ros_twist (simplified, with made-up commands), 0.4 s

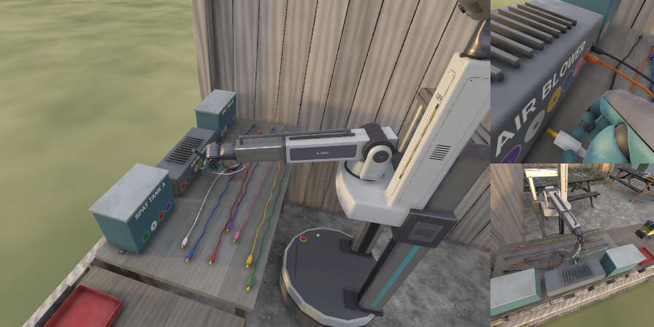R 781 -11 40, 39 14 -91, -4 -99 -16, 0, tips 18 34 105, 19 59 104, 7 32 69, -8 28 62, -17 31 55. Base. Camera 378 944 902, 15 -77 -62, -98 -21 2

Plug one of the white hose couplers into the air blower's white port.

twist: {linear: {x: 0.021, y: -0.001, z: -0.003}, angular: {x: 0.02, y: -0.03, z: 0.04}}
gripper: {position: 0.001}
thumb: {thumb_x: 0.000, thumb_y: 0.000, thumb_z: 0.000}
index: {index_x: 0.000, index_y: 0.000, index_z: 0.000}
middle: {middle_x: 0.000, middle_y: 0.000, middle_z: 0.000}
ring: {ring_x: 0.000, ring_y: 0.000, ring_z: 0.000}
little: {little_x: 0.000, little_y: 0.000, little_z: 0.000}
cmd_vel: {linear: {x: 0.000, y: 0.000}, angular: {z: 0.000}}
